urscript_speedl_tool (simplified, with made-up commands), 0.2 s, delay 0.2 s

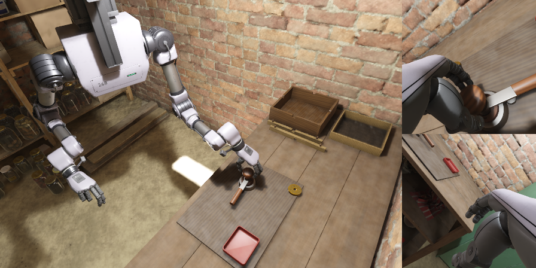R -507 842 569, 13 93 -33, 85 -28 -44, 68, tips 15 5 125, 24 89 126, 5 88 125, -11 40 66, -27 37 60. L 148 884 713, 0 100 1, -88 -1 47, 56, tips 15 -11 124, 24 -82 125, 5 -82 125, -11 -40 66, -27 -37 60. Base. Camera 982, -5 66 75, 100 8 0

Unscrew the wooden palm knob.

right: speedl(in_tool([0.000, 0.000, 0.000, 0.00, 0.00, 0.00]), a=5)
right: rq_move(75)
right: set_thumb([0.000, 0.000, 0.000])
right: set_index([0.000, 0.000, 0.000])
right: set_middle([0.000, 0.000, 0.000])
right: set_ring([0.000, 0.000, 0.000])
right: set_little([0.000, 0.000, 0.000])
left: speedl(in_tool([-0.005, 0.004, -0.002, -0.02, -0.04, 2.08]), a=5)
left: rq_move(108)
left: set_thumb([0.000, 0.000, 0.000])
left: set_index([0.000, 0.000, 0.000])
left: set_middle([0.000, 0.000, 0.000])
left: set_ring([0.000, 0.000, 0.000])
left: set_little([0.000, 0.000, 0.000])
set_base([0.000, 0.000, 0.00])
